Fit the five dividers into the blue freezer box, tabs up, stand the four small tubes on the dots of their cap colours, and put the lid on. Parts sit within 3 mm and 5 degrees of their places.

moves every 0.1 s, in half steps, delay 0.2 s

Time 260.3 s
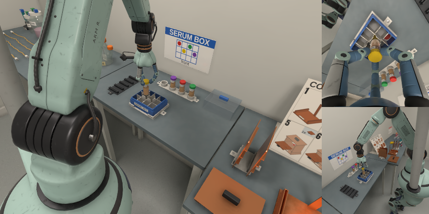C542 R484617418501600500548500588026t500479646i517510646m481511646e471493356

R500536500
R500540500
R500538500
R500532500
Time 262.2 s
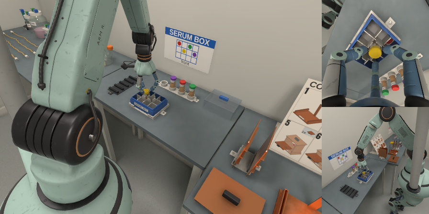C542 R484624418501600500548500588041t500472646i525514647m475514646e472497360

R585492579
R601520593
R602528594
R595528587
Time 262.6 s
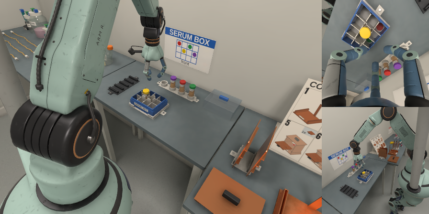C542 R498613430500600500548500588041t500472646i525515647m475514646e478502364

R585530579
R559534554
R530534527502502501500
R512520512
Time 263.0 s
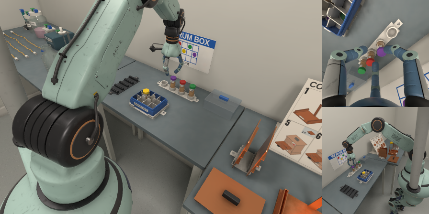C542 R516619447500600499548501588041t500472646i525515647m475514646e486518374

R502506504501500498500
hold
hold
R497508498
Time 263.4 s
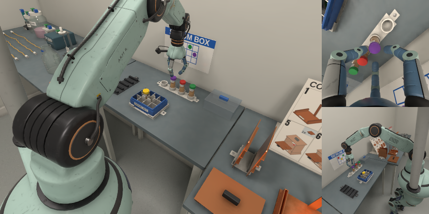C542 R520623450500600500549500587041t500472646i525515647m475514646e488525377

R495514497
R497520498
R498526499
R500528500
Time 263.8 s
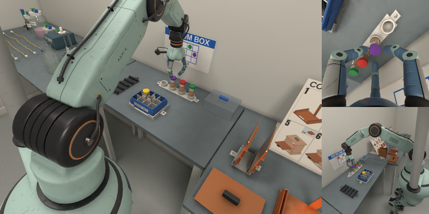C542 R519625450500600500549500587041t500472646i525515647m475514646e488525378

R500522500
R500512500
hold
hold
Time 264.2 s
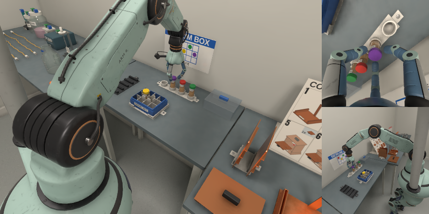C542 R519630450500600500549500587041t500472646i525515647m475514646e489527379

Rt500504500i495497500m504498500
R500502500
Rt500504500m504498500
Rt500504500i495497500m504498500
Rt500504500i495497500m504498500
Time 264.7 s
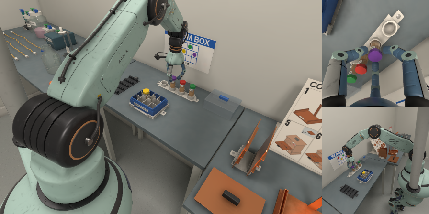C542 R519631450500600500549500587034t500475646i521512647m478513646e489528379

Rt500504500i495497500m504497500
Rt500501500i497498499m502499499
R500498500t500505498i493496496m507496497
R500488500t500508496i488493493m511493494
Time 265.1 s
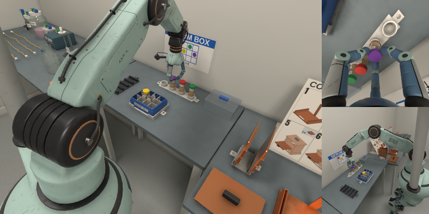C542 R519631450500600500549500587029t500478647i519511647m480512647e489527379

R500470500t500510495i487493493m512493494
R500440500t500509496i488493494
R497416493
R483422466
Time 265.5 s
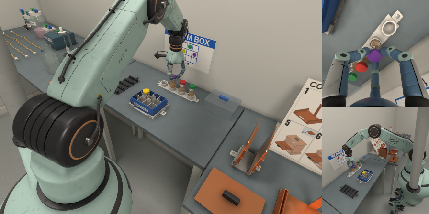C542 R519628450500600500549500587026t500478646i517510646m481510646e488526378

R469442435m512494494
R456468411
R448490396499500502500
R446500391
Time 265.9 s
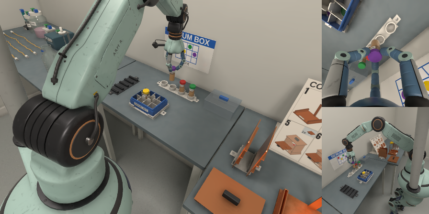C542 R514611440500600500549500587026t500479646i517510646m481511646e483507366

R446500391
R451502403
R457506416499500502500
R474516447
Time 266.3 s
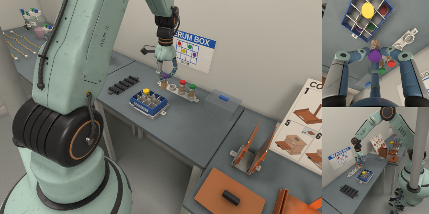C542 R504611420500600501549500587026t500479646i517510646m481511646e479495354

R489522475
R498518492
hold
hold
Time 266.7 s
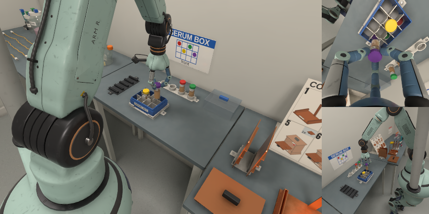C542 R497614407499600501549500587026t500479646i517510646m481511646e476490348

hold
R499506502497500501500
R500514504
R501520503498500499500
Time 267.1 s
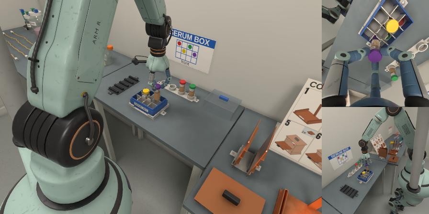C542 R497614407499600500549500587026t500479646i517510646m481511646e476490348

R500522500
R500530500
R499536502
R500538500
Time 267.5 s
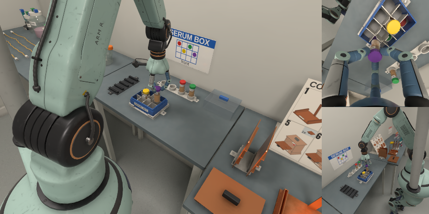C542 R497619407499600499549501587026t500479646i517510646m481511646e478493352

R500538500
R500532500
R498524499
R500512500
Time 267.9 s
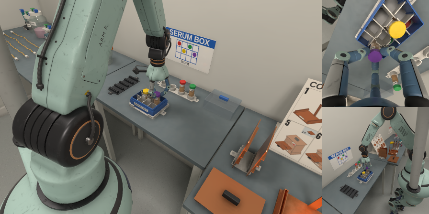C542 R497627407499600499549502587026t500479646i517510646m481511646e479496356

hold
hold
R500500500t500507497i492495496m509496496
Rt500502499i497498499m503499499
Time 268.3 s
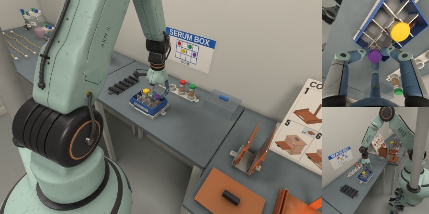C542 R497630407499600499549501587026t500479646i517510646m481511646e480498358

R500498500t500499500i501500500m499500500
Rt500497500i502502500m497501500
R500498500t500495500i504502500m496502500
R500494500t500494500i506504500m495503500
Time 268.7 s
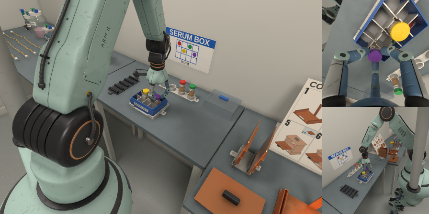C542 R497630407499600499549501587029t500477646i519510647m480511646e480498358

R500482500t500496500m497502500
R500464500
R504436505
R514420515500502500500
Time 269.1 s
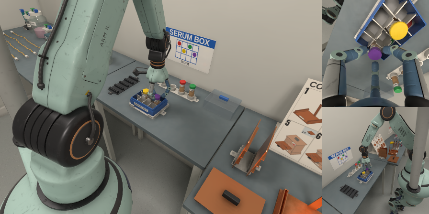C542 R497627407499600499549501587040t500472646i524514647m475514646e479497357

R545448546500506500500
R576494576500512500500m500501501
R592520592500514500500
R592524592501512498500
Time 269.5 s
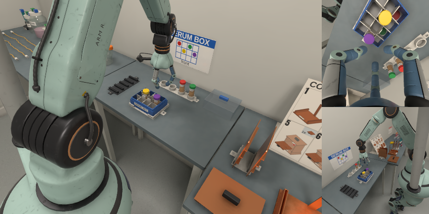C542 R504614414499600499552501586041t500471646i525514647m475514646e478493352

R587524589503512499500
R579524582503512499500
R560532559501510498500
R537538536502506497500
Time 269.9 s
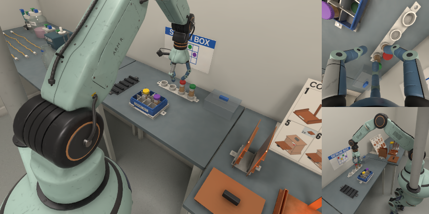C542 R525620436499600499561501579042t500471646i525515647m475515647e491514369

R516536516
R504532505
R502526501
R500522500
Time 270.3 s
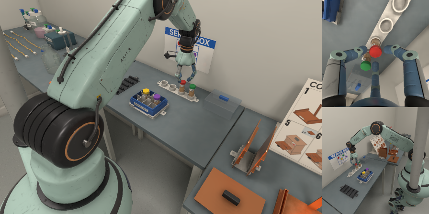C542 R530627441500600500563500578042t500471646i525515647m475515647e494522373

R500512500
hold
hold
R500502500t500504501i495497500m505497500
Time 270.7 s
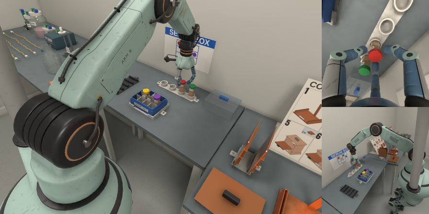C542 R530630441500600500563500578042t500471646i525515647m475515647e494524374

R500504500
Rt500504501m505497500
Rt500506500i495497500m505497500
Rt500506500i495497500m505497500
Rt500506500m505497500
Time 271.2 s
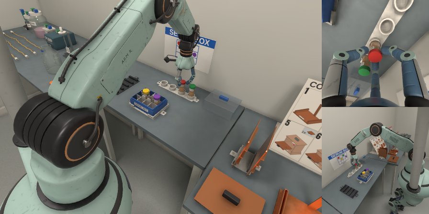C542 R530631441500600500563500578033t500475647i521512647m479512647e494524374

Rt500503498i496498498m505497497
R500498500t500507496i492495495m509494494
R500482500t500510495i487492493m514491492
R498458499t500511495
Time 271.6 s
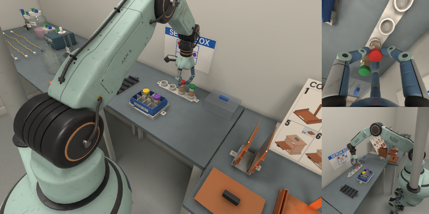C542 R530631441500600500563500578028t500478647i519511647m482511648e494524374

R494424499m513492494
R478402494
R435424484499500502500
R390462474
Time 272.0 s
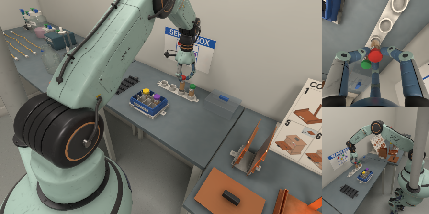C542 R530621441500600500563500578026t500479647i518511646m482511646e493519372

R369488470
R363496467
R370502469
R386504472
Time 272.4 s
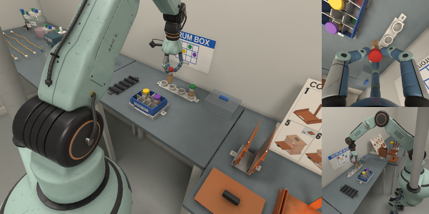C542 R505611435500600500563500578026t500479646i518511646m482511646e478502363

R421514481
R457522490
R483518497
R497506501501500503500
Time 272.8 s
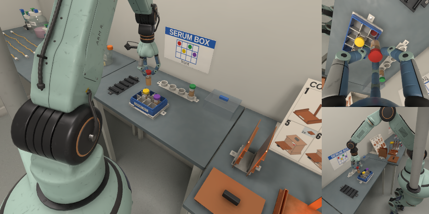C542 R484613430500600500563500578026t500479646i518511646m482511646e471497361

hold
hold
R501508498501500503500
R499516497502500504500
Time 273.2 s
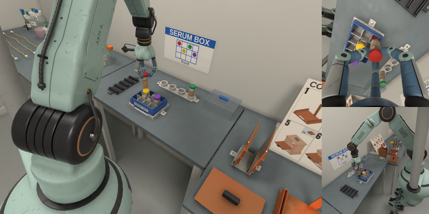C542 R483614430499600500563500578026t500479646i518511646m482511646e471498361

R499522497
R501524498
R500530500
R499536502
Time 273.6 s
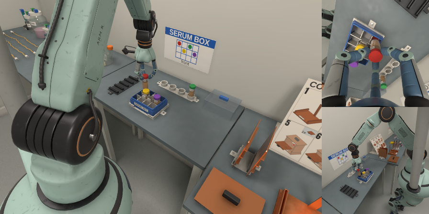C542 R483617429497600501563501578026t500479646i518511646m482511646e472498362

R499540502
R500540500
R500532500
R500522500
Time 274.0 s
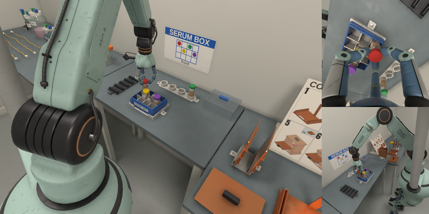C542 R483625429497600501563501578026t500479646i518511646m482511646e473502366

R500512500
hold
hold
R500498500t500508497i490495496m509494496
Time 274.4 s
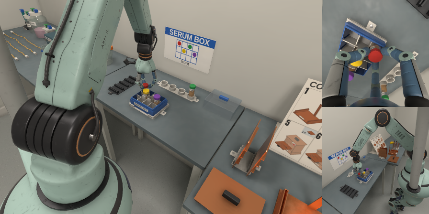C542 R483630429497600501563501578026t500479646i518511646m482511646e473505368

Rt500503499i497498499m503498499
R500498500t500499500i501500500m499500500
Rt500497500i503501500m497501500
R500498500t500495500i504502500m496502500
R500494500t500493500i506503500m494503500
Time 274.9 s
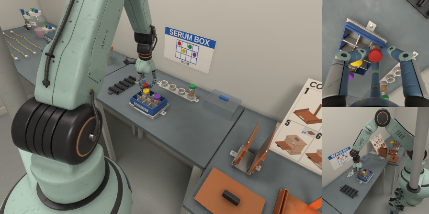C542 R483630429497600501563501578029t500477647i520511647m481512647e473504368

R500482500t500495500i504503500
R500464500t500498500
R504436500
R519418500
